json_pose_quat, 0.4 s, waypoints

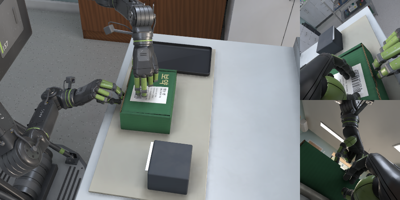R 436 -29 55, 92 2 -38, 38 2 92, 14, tips 15 33 125, 24 62 126, 6 61 125, -10 40 66, -21 39 59. L 506 -11 98, 2 3 -100, -23 97 2, 34, tips 15 -23 125, 24 -70 125, 6 -74 127, -10 -40 66, -22 -39 59. Base. Camera 676 -918 925, -11 71 -69, 99 16 1
{"right": {"position": [0.436, -0.029, 0.055], "rotation": [0.391, 0.577, 0.598, 0.395], "gripper": 0.014, "thumb": [0.015, 0.033, 0.125], "index": [0.024, 0.062, 0.126], "middle": [0.006, 0.061, 0.125], "ring": [-0.010, 0.040, 0.066], "little": [-0.021, 0.039, 0.059]}, "left": {"position": [0.506, -0.011, 0.098], "rotation": [0.012, -0.118, 0.993, 0.012], "gripper": 0.034, "thumb": [0.015, -0.023, 0.125], "index": [0.024, -0.070, 0.125], "middle": [0.006, -0.074, 0.127], "ring": [-0.010, -0.040, 0.066], "little": [-0.022, -0.039, 0.059]}, "base": [0.000, 0.000, 0.000]}

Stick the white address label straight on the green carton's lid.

{"right": {"rotation": [0.391, 0.578, 0.598, 0.395], "gripper": 0.013, "index": [0.024, 0.061, 0.126], "ring": [-0.010, 0.041, 0.066], "little": [-0.021, 0.039, 0.060]}, "left": {"position": [0.479, -0.009, 0.089], "rotation": [0.011, -0.117, 0.993, 0.021], "index": [0.023, -0.070, 0.125], "middle": [0.008, -0.072, 0.127], "ring": [-0.010, -0.041, 0.066], "little": [-0.021, -0.039, 0.059]}}
